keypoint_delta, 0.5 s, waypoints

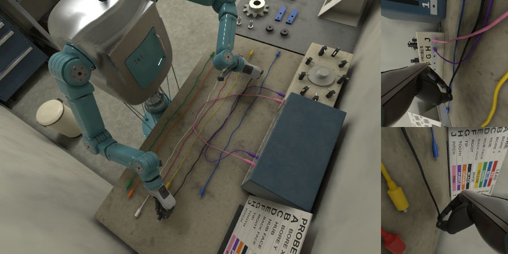R -214 781 -33, -35 71 -61, 84 -4 -54, 2, tips 14 33 124, 16 57 126, 7 44 66. L 216 782 590, 44 71 55, -81 5 58, 2, tips 14 -34 125, 16 -58 127, 6 -44 66. Base. Camera 821, -12 92 38, 99 13 0

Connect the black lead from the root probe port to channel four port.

R502486506507498492500499498t501508498i501493498m500501498 L498496501509498495501499500t503489497i502512496m500499498 B500500500
